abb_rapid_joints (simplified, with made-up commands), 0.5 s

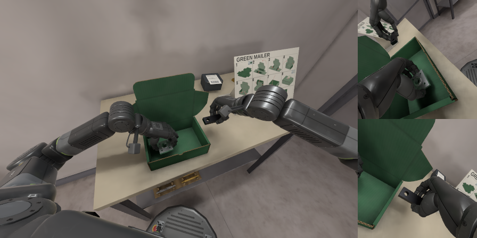R joints 76 40 -70 117 54 -68 46, 478 -47 1003, 10 14 -99, 85 51 16, 25, tips 14 26 124, 21 66 125, 4 67 125, -12 66 122, -27 64 109. L joints 37 53 -36 135 68 -76 4, 339 139 932, 0 -1 -100, -52 85 -1, 51, tips 15 -13 124, 21 -79 125, 4 -78 126, -12 -75 121, -28 -74 109. Torso joints 294. Base. Head 13 45. Camera 91 19 1385, 66 16 -73, 23 -97 -1
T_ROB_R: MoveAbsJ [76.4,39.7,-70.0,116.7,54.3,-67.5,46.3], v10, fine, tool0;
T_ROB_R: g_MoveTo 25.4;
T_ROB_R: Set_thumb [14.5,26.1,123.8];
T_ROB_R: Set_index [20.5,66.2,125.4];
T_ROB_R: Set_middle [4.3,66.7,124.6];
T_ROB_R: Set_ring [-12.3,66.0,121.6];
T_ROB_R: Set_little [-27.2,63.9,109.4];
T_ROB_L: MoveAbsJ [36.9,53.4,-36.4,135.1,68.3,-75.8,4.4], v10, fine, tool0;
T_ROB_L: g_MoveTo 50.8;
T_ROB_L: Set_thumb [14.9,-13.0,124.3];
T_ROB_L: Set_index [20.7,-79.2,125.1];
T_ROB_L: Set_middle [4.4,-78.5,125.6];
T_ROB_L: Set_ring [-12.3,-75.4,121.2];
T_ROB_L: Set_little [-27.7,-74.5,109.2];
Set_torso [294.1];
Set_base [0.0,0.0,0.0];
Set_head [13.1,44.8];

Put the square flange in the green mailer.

T_ROB_R: MoveAbsJ [76.3,34.8,-71.2,119.3,48.9,-70.8,52.3], v100, fine, tool0;
T_ROB_R: g_MoveTo 10.3;
T_ROB_R: Set_thumb [14.1,41.1,119.8];
T_ROB_R: Set_index [20.2,57.1,123.0];
T_ROB_R: Set_middle [3.7,62.9,123.4];
T_ROB_R: Set_ring [-12.6,63.6,121.0];
T_ROB_R: Set_little [-27.3,64.6,109.5];
T_ROB_L: MoveAbsJ [31.8,53.6,-38.5,133.8,63.1,-71.1,1.9], v80, fine, tool0;
T_ROB_L: g_MoveTo 36.3;
T_ROB_L: Set_thumb [15.0,-32.0,121.3];
T_ROB_L: Set_index [20.0,-70.2,124.1];
T_ROB_L: Set_middle [4.7,-70.3,123.6];
T_ROB_L: Set_ring [-12.5,-74.9,121.0];
T_ROB_L: Set_little [-27.6,-74.3,109.2];
